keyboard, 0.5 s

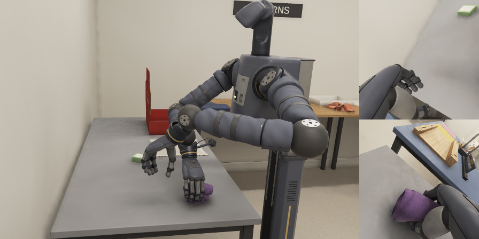R 79 563 1062, 0 100 0, 26 0 -96, 21, tips 16 31 123, 21 65 124, 4 68 124, -13 66 122, -28 68 109. L -45 414 932, 0 100 0, 86 0 -51, 34, tips 15 -22 124, 21 -71 125, 4 -72 125, -12 -72 122, -28 -73 109. Base. Camera 586, 1 25 97, 100 -3 0

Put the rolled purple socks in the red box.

R> a19 r83 s3 z2 thumb -1 -7 2 index 0 2 1 middle 0 0 1 ring 0 -3 1 little 0 -3 0 L> x1
